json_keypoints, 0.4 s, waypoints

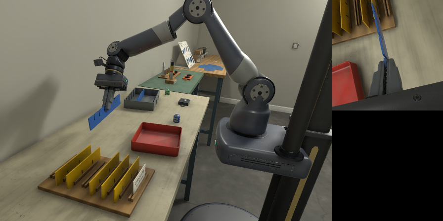R 589 183 129, -6 59 -80, 100 1 -7, 2. Base. Camera 231 855 421, 18 -91 -37, -97 -23 8
{"arm": {"points": [596.9, 111.9, 225.5, 578.4, 183.1, 130.1, 600.5, 183.4, 128.6]}, "base": [0.0, 0.0, 0.000]}

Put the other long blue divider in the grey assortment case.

{"arm": {"points": [595.6, -32.9, 222.8, 569.3, 38.7, 129.6, 589.3, 40.3, 127.3]}}
